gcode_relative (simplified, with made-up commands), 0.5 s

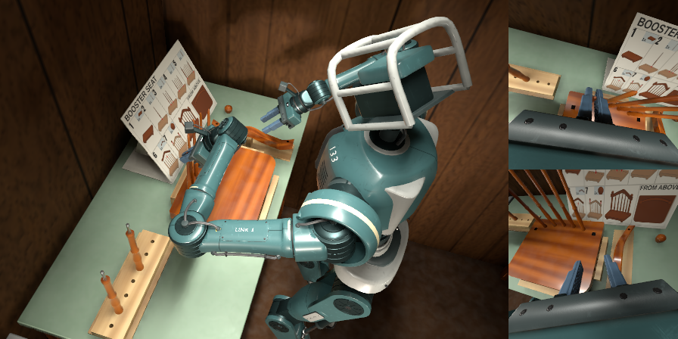R 404 -238 180, 63 40 -67, 53 -85 0, 40. L 520 67 265, 64 12 -76, 18 -98 0, 6. Base. Camera 35 763 1302, 22 -57 -79, -89 -44 7

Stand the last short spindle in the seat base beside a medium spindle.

T2 G91 G1 X-0.3 Y0.7 Z-0.1 A-0.3 B0.1 C0.0 S22.3
